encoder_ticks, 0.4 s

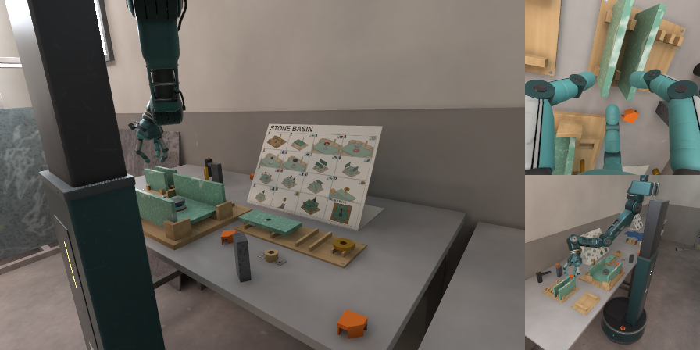R joints -66 39 67 37 -101 78, 253 520 158, 15 22 -97, 98 -17 11, 46, tips 0 -31 153, 27 16 152, -27 16 152. Torso joints 760. Base. Camera -255 -656 383, 65 71 -26, 72 -69 -7
1302,2489,2811,2464,902,2940,46,0,-31,153,27,16,152,-27,16,152,760,0,0,2048

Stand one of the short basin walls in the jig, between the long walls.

1282,2619,2551,2412,951,2739,46,0,-32,153,27,15,152,-27,16,152,760,0,0,2048
